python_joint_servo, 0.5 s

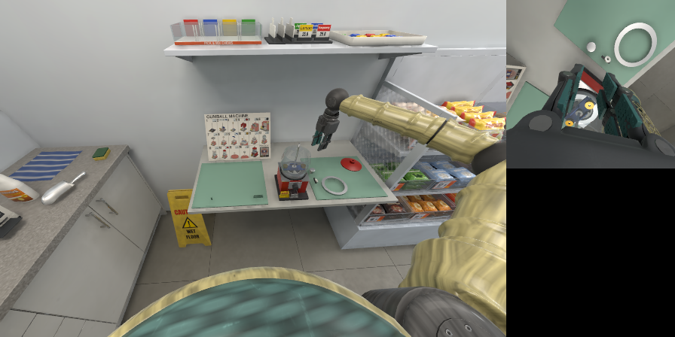R joints 99 71 82 98 92 87 104, 731 -516 253, 6 1 -100, -97 -22 -6, 33. Torso joints 768. Base. Head -14 44. Camera 131 -21 760, 70 -17 -70, -24 -97 0
arm.servo_j([1.720, 1.237, 1.439, 1.708, 1.599, 1.522, 1.816])
arm.gripper.move(0.033)
torso.move(0.768)
base.move(0.000, 0.000, 0.000)
head.move(-0.242, 0.768)

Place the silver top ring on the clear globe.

arm.servo_j([1.613, 1.314, 1.356, 1.659, 1.561, 1.388, 1.603])
torso.move(0.769)
base.move(0.000, 0.000, -0.001)
